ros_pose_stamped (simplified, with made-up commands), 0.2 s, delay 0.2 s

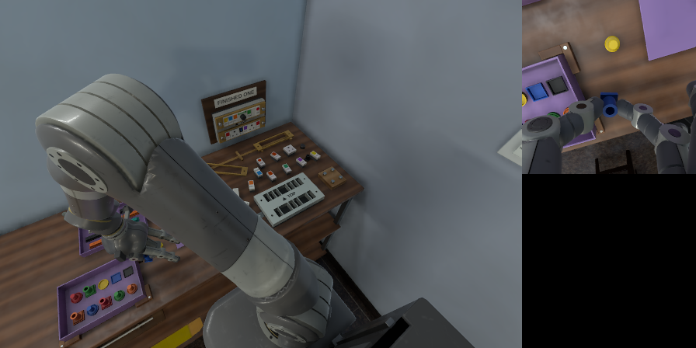R 450 263 99, -2 -5 -100, -39 -92 6, 12, tips 0 -18 176, 30 100 175, 0 17 178, -30 95 176. Base. Camera 4 114 843, 54 -36 -76, -55 -83 0
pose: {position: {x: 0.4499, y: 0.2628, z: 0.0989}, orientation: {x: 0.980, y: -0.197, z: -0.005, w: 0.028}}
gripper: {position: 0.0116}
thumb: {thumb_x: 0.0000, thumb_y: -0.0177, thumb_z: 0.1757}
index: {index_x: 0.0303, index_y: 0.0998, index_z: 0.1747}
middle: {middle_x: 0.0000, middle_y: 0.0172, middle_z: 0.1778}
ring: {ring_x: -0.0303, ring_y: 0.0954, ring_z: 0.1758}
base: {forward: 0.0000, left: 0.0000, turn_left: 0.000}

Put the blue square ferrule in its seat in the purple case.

pose: {position: {x: 0.4722, y: 0.3532, z: 0.0912}, orientation: {x: 0.997, y: -0.079, z: -0.001, w: 0.024}}
gripper: {position: 0.0000}
thumb: {thumb_x: 0.0000, thumb_y: -0.0089, thumb_z: 0.1722}
index: {index_x: 0.0303, index_y: 0.0995, index_z: 0.1749}
middle: {middle_x: 0.0000, middle_y: 0.0025, middle_z: 0.1721}
ring: {ring_x: -0.0303, ring_y: 0.0952, ring_z: 0.1759}
base: {forward: 0.0001, left: 0.0000, turn_left: 0.000}
